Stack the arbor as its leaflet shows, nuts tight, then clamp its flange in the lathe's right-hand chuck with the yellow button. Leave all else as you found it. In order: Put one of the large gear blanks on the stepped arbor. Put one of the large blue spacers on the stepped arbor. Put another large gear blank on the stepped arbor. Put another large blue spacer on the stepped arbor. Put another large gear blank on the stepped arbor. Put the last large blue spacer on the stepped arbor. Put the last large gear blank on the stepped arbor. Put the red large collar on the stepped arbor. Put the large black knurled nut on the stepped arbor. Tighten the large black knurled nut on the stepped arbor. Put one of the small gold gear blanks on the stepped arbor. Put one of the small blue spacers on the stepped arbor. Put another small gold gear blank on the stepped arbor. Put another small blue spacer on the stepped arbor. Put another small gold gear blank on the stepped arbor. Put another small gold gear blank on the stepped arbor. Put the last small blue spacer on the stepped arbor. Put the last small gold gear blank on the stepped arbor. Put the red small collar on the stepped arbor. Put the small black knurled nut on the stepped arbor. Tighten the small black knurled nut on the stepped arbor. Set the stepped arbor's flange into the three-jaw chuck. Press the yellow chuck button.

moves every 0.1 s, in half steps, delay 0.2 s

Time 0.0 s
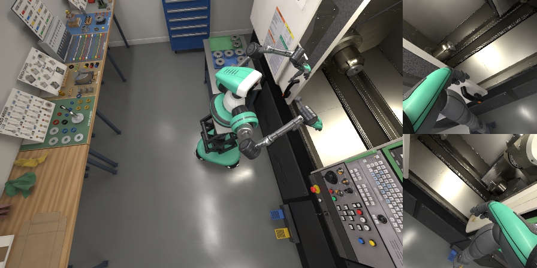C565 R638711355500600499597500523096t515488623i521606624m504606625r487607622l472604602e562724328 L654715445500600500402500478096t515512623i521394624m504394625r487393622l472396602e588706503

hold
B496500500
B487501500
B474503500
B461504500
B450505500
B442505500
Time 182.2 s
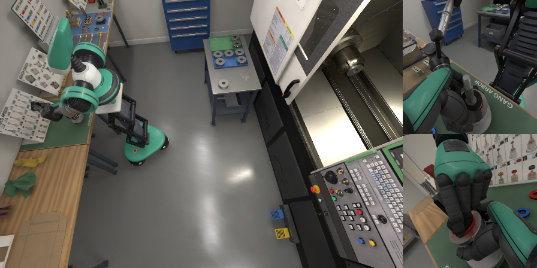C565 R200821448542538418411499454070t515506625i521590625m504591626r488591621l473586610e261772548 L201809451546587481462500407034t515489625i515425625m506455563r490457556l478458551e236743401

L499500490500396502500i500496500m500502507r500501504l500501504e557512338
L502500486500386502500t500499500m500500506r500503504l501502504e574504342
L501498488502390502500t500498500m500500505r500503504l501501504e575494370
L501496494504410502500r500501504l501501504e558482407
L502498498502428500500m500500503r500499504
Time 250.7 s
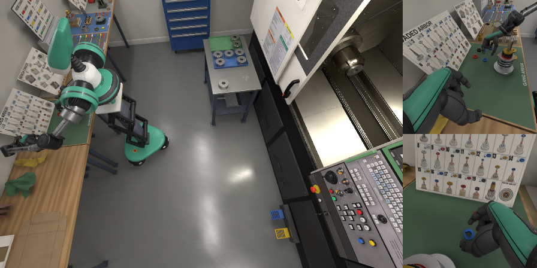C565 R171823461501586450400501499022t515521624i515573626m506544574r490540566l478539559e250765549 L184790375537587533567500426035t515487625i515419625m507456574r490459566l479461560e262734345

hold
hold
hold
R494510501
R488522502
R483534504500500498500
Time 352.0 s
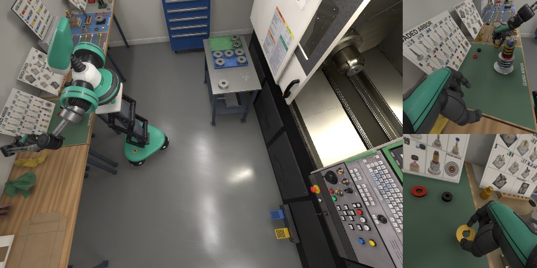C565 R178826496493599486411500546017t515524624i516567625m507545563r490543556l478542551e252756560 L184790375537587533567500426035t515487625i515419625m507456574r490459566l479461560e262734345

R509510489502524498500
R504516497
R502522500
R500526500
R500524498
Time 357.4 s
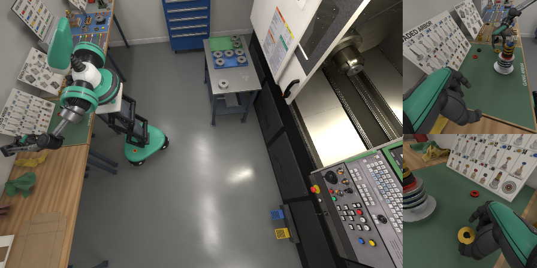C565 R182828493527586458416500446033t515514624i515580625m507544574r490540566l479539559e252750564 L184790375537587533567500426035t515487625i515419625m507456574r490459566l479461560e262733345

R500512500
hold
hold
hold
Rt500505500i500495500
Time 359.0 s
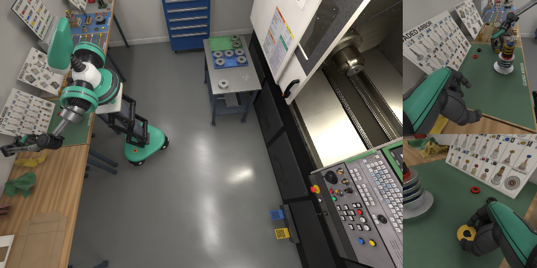C565 R180835492527587458416500447017t515524624i515567626m507544574r490540566l479539559e251753561 L184790375537587533567500426035t515487625i515419625m507456574r490459566l479461560e262733345

Rt501513497i502485496m500500497r500500497l500501498
Rt501520494i503478493l501500497
Rt501517495i502481494m500500497
Rt501515496i502484495m500500497r500500497l501501497
Rt501513497i502486496m500500497l501500498
Rt501511498i502488497m500500497r500500497l500500498
Rt501509498i502490498m500500497r500500497l500500498
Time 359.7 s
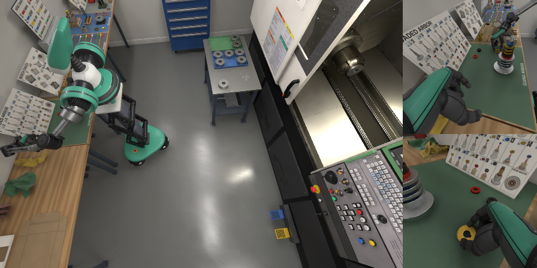C565 R181835492527587458416500446017t515524624i515567626m507544570r490540562l479540556e251753561 L184790375537587533567500426035t515487625i515419625m507456574r490459566l479461560e262733345

R502492500m500500497l500500498
R502476500m500500497r500501497l500501498
R503452494500508500500m500500497l500501498
R508432487500518500500
R517428478500526500500t501510498i501489497m500501498r499501499l500501499
R521440474500528498500t501512497i501487496
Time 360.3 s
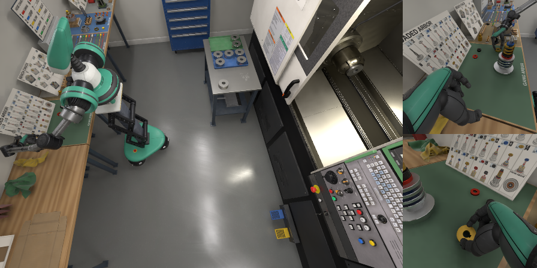C565 R181830492526587457414500448017t515524625i516566626m507544565r491541558l479540552e252751564 L184790375537587533567500426035t515487625i515419625m507456574r490459566l479461560e262733345

R526452471498530498500t501514496i502485495r499501499l500501499
R526458471498530498500t501517496i502483495r500501499e524496517
R528454467498534498500t501519495i502482494e539520513
R531444464500542498500t502521494i503480493
R534432458500552500500r500501500
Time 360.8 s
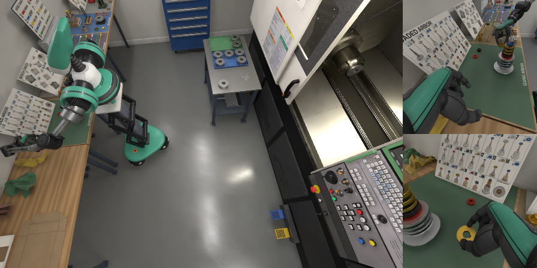C565 R186816485515587453404501471018t515523624i516566625m507545563r490542556l478542551e255741571 L184790375537587533567500426035t515487625i515419625m507456574r490459566l479461560e262734345

R536426452500558502500
R539422446500562500500
R541420445500562500500
R541420445500562500500e468582415
R539426448500558498500e457580396
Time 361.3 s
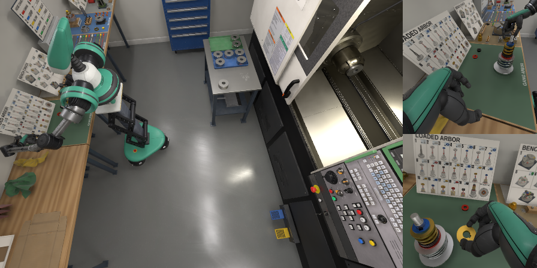C565 R194799474493587451401501516017t515523624i516566626m507545563r490543556l478542551e262751570 L184790375537587533567500426035t515487625i515419625m507456574r490459566l479461560e262734345

R534434452502552498500e452570385
R529452463502540498500
R519468474502526498500
R510486487
hold
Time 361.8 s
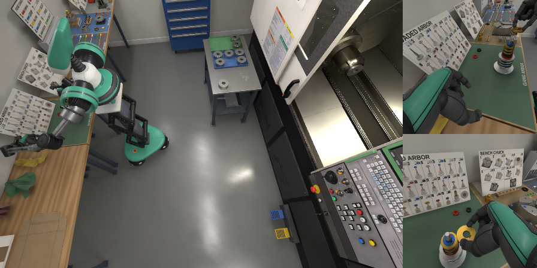C565 R203781463470586460420500560017t515523624i516566626m507545563r490543556l478542551e253769546 L184790375537587533567500426035t515487625i515419625m507456574r490459566l479461560e262734345

R502500500500500498500
hold
hold
R492502485500502500500
R482502469500506502500
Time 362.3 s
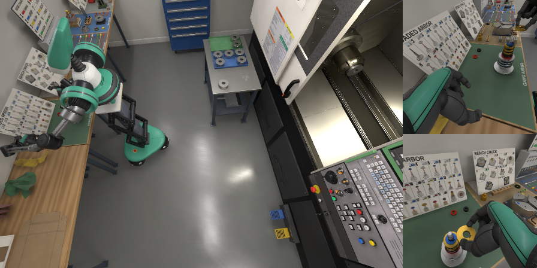C565 R204780461469587462423501564017t515523624i516566626m507545563r490543556l478542551e252770541 L184790375537587533567500426035t515487625i515419625m507456574r490459566l479461560e262734345

R473504460502508502500
R473506458502508500500
R481512471500504500500
R492518487
R498524498e503500506
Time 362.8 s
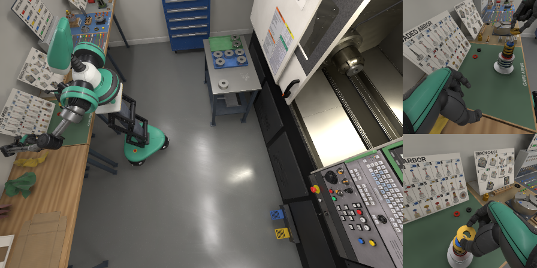C565 R199781454467587464426500568017t515523624i516566626m507545563r490543556l478542551e248772532 L184790375537587533567500426035t515487625i515419625m507456574r490459566l479461560e262734345

R502528500
R502526502
R500522500
R500512500
hold
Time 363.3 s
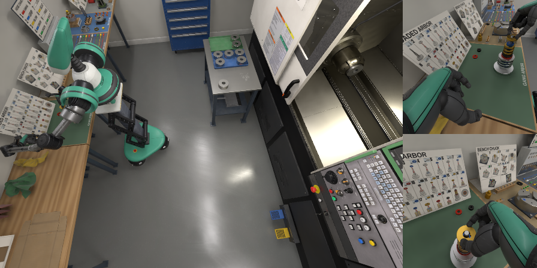C565 R198787452466587464427500568017t515523624i516566626m507545563r490543556l478542551e249773531 L184790375537587533567500426035t515487625i515419625m507456574r490459566l479461560e262734345

hold
hold
R500502500
R500506500500502500500
R502508500
R502510500
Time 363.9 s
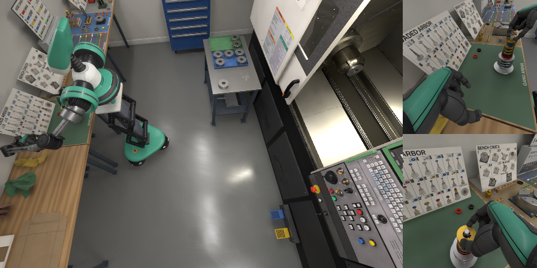C565 R198789452466587464427500568017t515523624i516566626m507545563r490543556l478542551e250773532 L184790375537587533567500426035t515487625i515419625m507456574r490459566l479461560e262734345

R502510500
R502510502
R502508502
R502508500
R500508500
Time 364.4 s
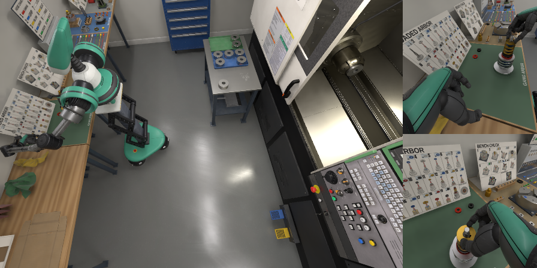C565 R198791452466587464427500569017t515523624i516566626m507545563r490543556l478542551e251774532 L184790375537587533567500426035t515487625i515419625m507456574r490459566l479461560e262734345

R502510500
R500500500500500500500
R500498500
hold
hold
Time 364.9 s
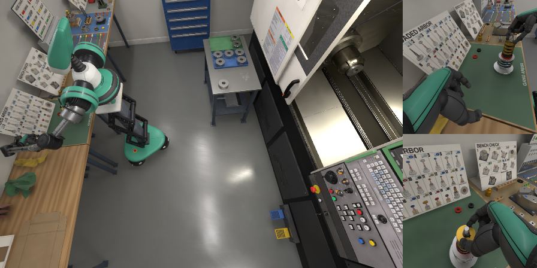C565 R198792453465586464427500569017t517523624i516566626m507545563r490543556l478542551e252774533 L184790375537587533567500426035t515487625i515419625m507456574r490459566l479461560e262734345

hold
hold
hold
R500500500t501518495i502483494m500500501r500500501l500500501
Rt500508498i500494498m500499505r500499502l500499503
Rt499498500i499506500m500499506r500499505l501498507
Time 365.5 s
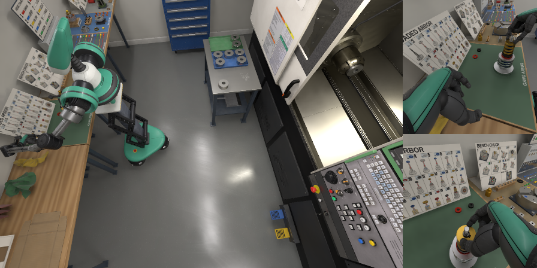C565 R198792453465587464427500569017t516523624i516566626m507545563r490543556l478542551e251774532 L184790375537587533567500426035t515487625i515419625m507456574r490459566l479461560e262734345

Rt499495500i499510500m499498508r500498508l501498505
Rt499493500i499511500m500498505l500499503
Rt499495500m500499504r500499504l500500502
Ri500502500m500501503r500500502
Ri500499500r500499501
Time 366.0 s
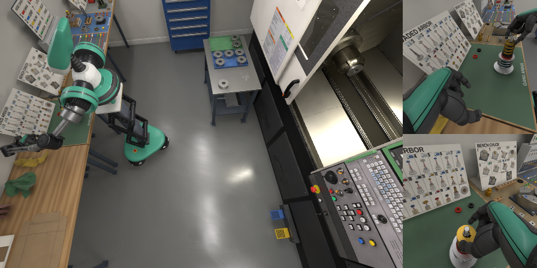C565 R198792453465587464427500569026t515519624i515576625m506542571r490541564l478539557e252774532 L184790375537587533567500426035t515487625i515419625m507456574r490459566l479461560e262734345

Rl500500502
hold
R502490502
R505474505
R512460516
R523452529500498500500
